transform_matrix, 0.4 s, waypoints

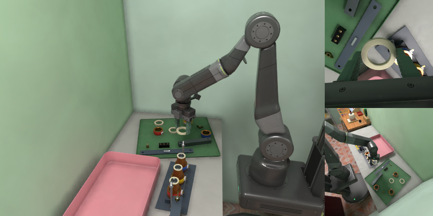R 439 -99 182, 0 -1 -100, -82 57 -1, 58. Base. Camera 313 818 795, 21 -86 -48, -97 -22 -3
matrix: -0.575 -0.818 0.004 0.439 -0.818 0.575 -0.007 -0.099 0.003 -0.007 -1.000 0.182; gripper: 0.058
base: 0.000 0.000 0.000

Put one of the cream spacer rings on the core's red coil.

matrix: -0.625 -0.781 -0.002 0.436 -0.781 0.625 0.000 0.046 0.001 0.002 -1.000 0.203; gripper: 0.048
